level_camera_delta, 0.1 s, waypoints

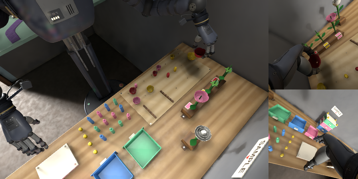R -418 528 138, 0 100 0, 54 0 -84, 96, tips 15 -12 123, 21 106 124, 4 106 125, -13 107 122, -28 104 102. L 285 560 539, -1 100 -1, -58 0 82, 46, tips 15 -13 124, 24 -74 126, 6 -75 125, -10 -42 56, -22 -42 51. Base. Camera 742, -8 85 52, 100 10 0

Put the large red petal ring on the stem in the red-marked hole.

R500500500 L540473479500484500486t501488499i499508499m500505499r499500500l500500500 B500500500
